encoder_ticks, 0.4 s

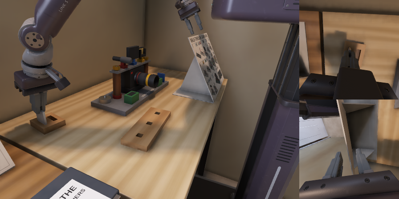R joints 21 29 21 117 -13 43 84, 245 -295 287, -50 3 -86, 86 -5 -50, 36. L joints 25 77 34 28 22 28 -56, 574 383 69, 29 -6 -95, -22 -98 -1, 5. Torso joints 874. Base. Camera 89 729 331, 33 -86 -40, -93 -37 5
2288,2375,2290,3376,1900,2537,3003,36,2330,2926,2437,2368,2299,2367,1413,5,874,0,0,2048

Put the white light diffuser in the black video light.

2289,2375,2290,3376,1900,2537,3002,36,2276,2676,2585,2510,2308,2345,1352,0,874,0,0,2048
